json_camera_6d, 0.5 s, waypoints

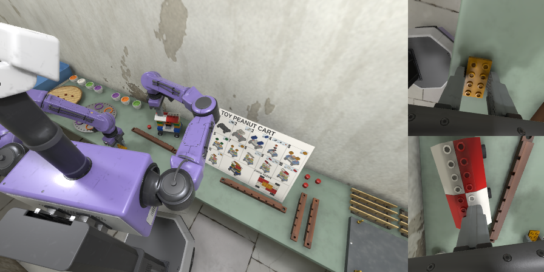R -231 -119 1032, 0 61 79, -15 78 -60, 0. L -460 61 1068, 1 61 79, 41 -72 55, 35. Base. Camera 896, 0 -61 -79
{"right": {"position": [-0.231, -0.119, 1.032], "rotation": [0.989, 0.115, -0.095, -0.149, 0.783, -0.604], "gripper": 0.000}, "left": {"position": [-0.460, 0.061, 1.068], "rotation": [-0.913, -0.321, 0.253, 0.409, -0.725, 0.555], "gripper": 0.035}, "base": [0.000, 0.000, 0.000]}

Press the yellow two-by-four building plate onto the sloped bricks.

{"right": {"position": [-0.223, -0.126, 1.014], "rotation": [0.985, 0.132, -0.109, -0.171, 0.780, -0.602], "gripper": 0.000}, "left": {"position": [-0.460, 0.048, 1.052], "rotation": [-0.913, -0.321, 0.253, 0.408, -0.725, 0.555], "gripper": 0.000}, "base": [0.000, 0.000, 0.000]}
